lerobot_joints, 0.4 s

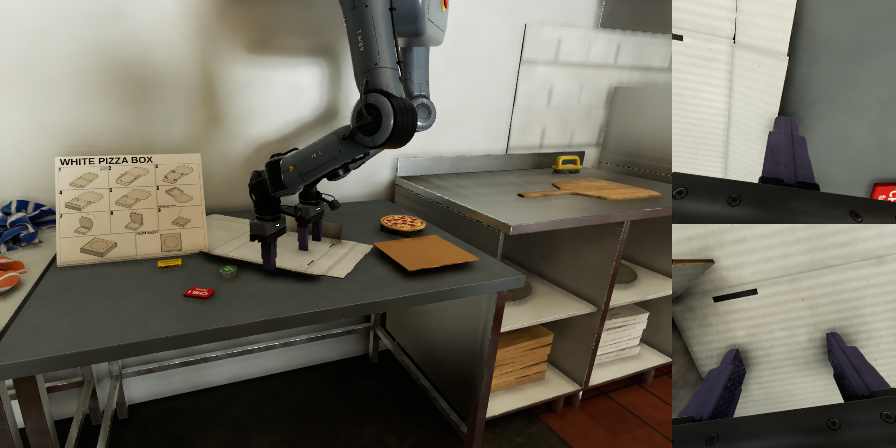R joints -13 -4 -38 75 28 -65 12, 238 -15 15, 0 0 -100, 1 100 0, 79. L joints -24 12 -13 94 -12 -67 28, 240 217 33, 0 1 -100, 0 100 1, 0. Torso joints 681. Base. Camera -279 1043 461, 36 -88 -31, -92 -39 2
{"right_j1.pos": -13.3, "right_j2.pos": -4.4, "right_j3.pos": -38.3, "right_j4.pos": 75.4, "right_j5.pos": 28.1, "right_j6.pos": -65.0, "right_j7.pos": 11.6, "right_grip.pos": 84, "left_j1.pos": -23.8, "left_j2.pos": 12.0, "left_j3.pos": -13.4, "left_j4.pos": 93.7, "left_j5.pos": -12.0, "left_j6.pos": -67.4, "left_j7.pos": 28.1, "left_grip.pos": 0, "t1.pos": 681.5, "forward.pos": 0.0, "left.pos": 0.0, "turn_left.pos": 0.0}

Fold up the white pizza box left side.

{"right_j1.pos": -13.0, "right_j2.pos": -4.8, "right_j3.pos": -37.7, "right_j4.pos": 74.0, "right_j5.pos": 27.4, "right_j6.pos": -63.9, "right_j7.pos": 11.8, "right_grip.pos": 84, "left_j1.pos": -23.4, "left_j2.pos": 11.4, "left_j3.pos": -10.3, "left_j4.pos": 90.8, "left_j5.pos": -14.4, "left_j6.pos": -64.8, "left_j7.pos": 26.9, "left_grip.pos": 0, "t1.pos": 681.0, "forward.pos": -0.1, "left.pos": -0.2, "turn_left.pos": 0.0}
